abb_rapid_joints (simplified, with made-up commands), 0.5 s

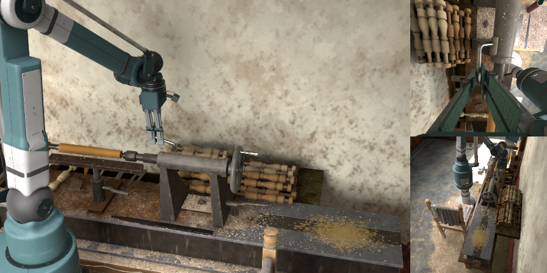R joints -43 7 128 -2 92 -111, 478 394 263, 1 -5 -100, -44 -90 4, 11. Torso joints 174. Camera 246 -1465 1274, 19 86 -48, 97 -23 -1
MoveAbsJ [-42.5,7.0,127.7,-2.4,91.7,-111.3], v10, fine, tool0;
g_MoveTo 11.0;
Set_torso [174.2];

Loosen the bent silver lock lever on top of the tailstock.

MoveAbsJ [-37.6,7.5,124.8,4.0,96.9,-127.7], v60, fine, tool0;
g_MoveTo 0.0;
